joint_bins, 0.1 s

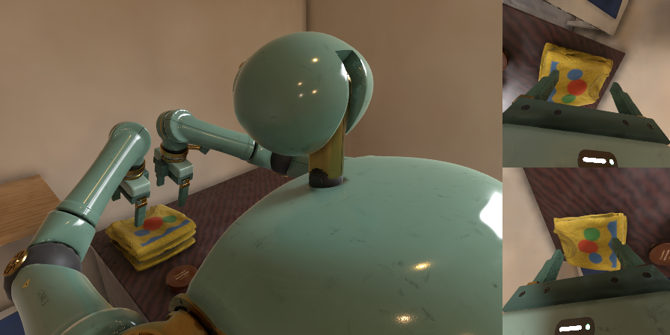R joints 95 14 -63 78 105 -126 6, 623 -67 160, 38 3 -93, -92 -7 -38, 90. L joints 90 7 -55 78 99 -139 21, 625 56 159, 42 5 -91, 90 10 42, 96. Torso joints 274. Base. Camera -72 265 487, 69 -64 -35, -70 -72 -6

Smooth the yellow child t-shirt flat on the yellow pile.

126 125 131 118 118 135 114 153 127 125 128 119 113 138 121 164 128 128 128 128
